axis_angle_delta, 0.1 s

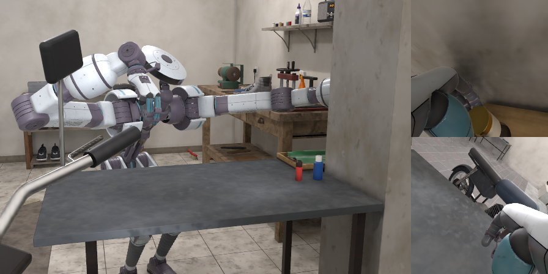R 673 -364 1035, 0 -1 -100, 98 -18 0, 36, tips 23 19 141, 23 97 142, 9 54 93. L 1046 616 911, 0 0 -100, -95 -32 0, 42, tips 22 -30 153, 30 -93 155, 5 -90 154. Base. Camera 1997 -1157 1297, -77 61 -20, 62 79 0

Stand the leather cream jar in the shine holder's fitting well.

right position: 0.0 -0.1 0.0; gripper: 3.6; thumb: 0.0 0.0 0.0; index: 0.0 0.0 0.0; middle: 0.0 0.0 0.0
left position: 0.1 -0.1 0.1; rotation: 0.68 -0.64 -0.36 0.2; gripper: 2.7; thumb: 0.2 -1.3 -0.2; index: 0.0 1.1 -0.2; middle: 0.0 0.3 -0.1
base: 0.0 0.0 0.0
